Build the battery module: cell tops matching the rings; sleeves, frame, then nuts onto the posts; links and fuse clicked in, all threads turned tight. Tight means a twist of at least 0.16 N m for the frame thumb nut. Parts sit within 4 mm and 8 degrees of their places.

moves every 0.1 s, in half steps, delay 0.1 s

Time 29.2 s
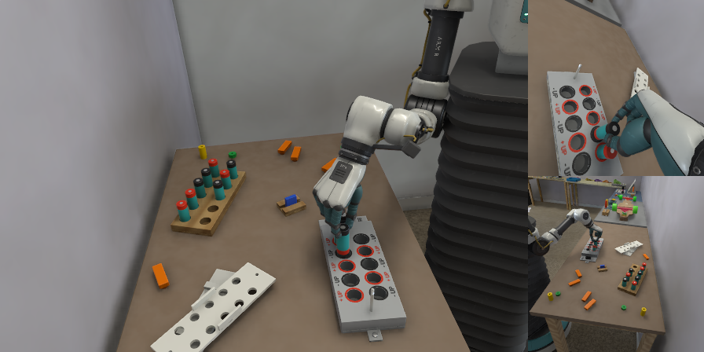C533 R525638412500600500431500428010t516528625i515563626m507545563r490543555l478542550e586619488

R501502497
R501508497502498499500
R501514497
R502520499
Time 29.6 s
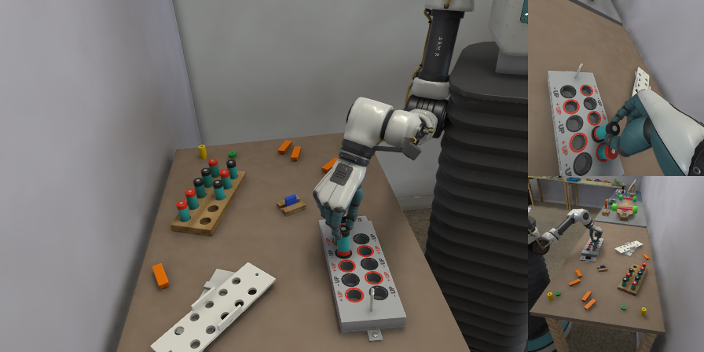C533 R525639412501600501431501428010t516528625i515563626m507545563r490543555l478542550e586619488

R503524501
R503524501
R503522501
R502514499
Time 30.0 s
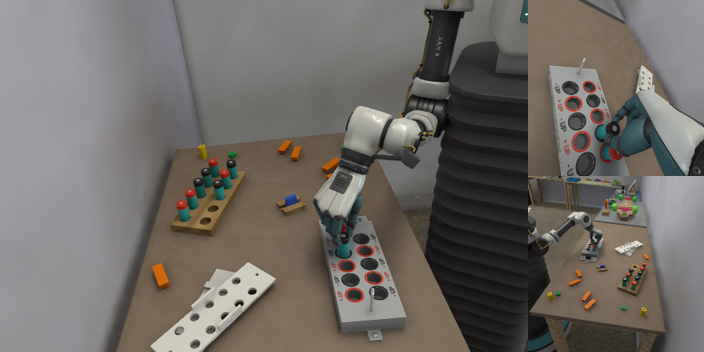C533 R525644412501600501432502427010t516528625i515563626m507545563r490543555l478542550e587619489

hold
hold
R502498499t500511497i501489497
R500494500t500504499i500496499
R502482499t500499500i500501500
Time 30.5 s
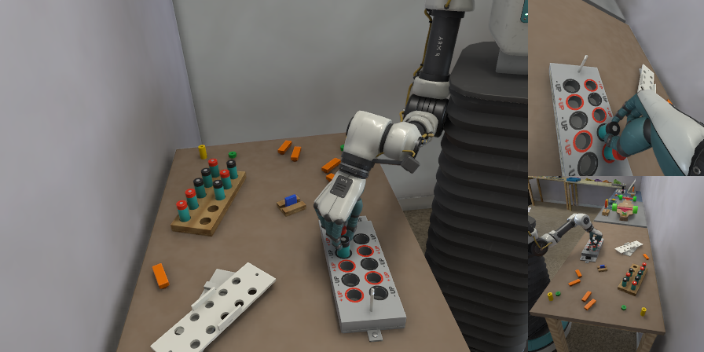C533 R525646412501600501431501427011t516528625i515563625m507545563r490543555l478542550e587620490

R499468503500502500500t500497500i500503500
R485460507500504500500t500495500i500505500
R464464518500508500500t500494500i500507500m500498503r500499504l501499504
R434474531500512500500t499497500i500505500m500498507l500499503
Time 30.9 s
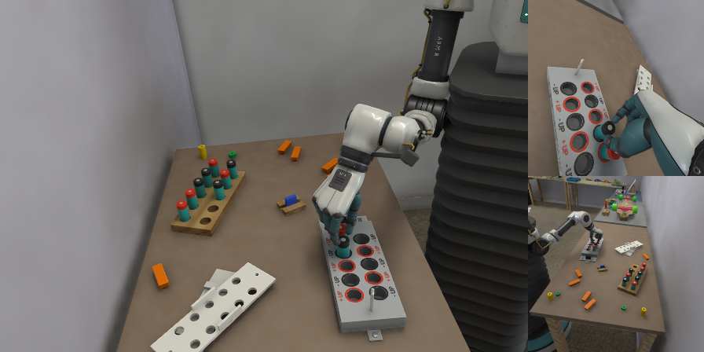C533 R524642412501600501431502428015t516525625i515566626m507545563r490543555l478542550e585619489

R411482543501516502500m499499509r500498507l501498506
R398488547501520502500r500499503l500499503
R394492549500520500500m500501505
R394494551500520500500m500500502r500500502l500500502
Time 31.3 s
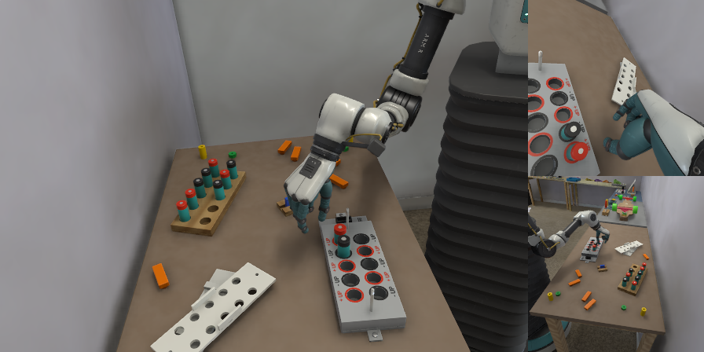C533 R508638420501600501424501435020t515522625i515571626m506543571r490541562l478539556e569616497

R394494551499520503500m500500502
R394494551499520503500
R398494549501520502500r500500502l501500502
R396492550501520502500r500500502
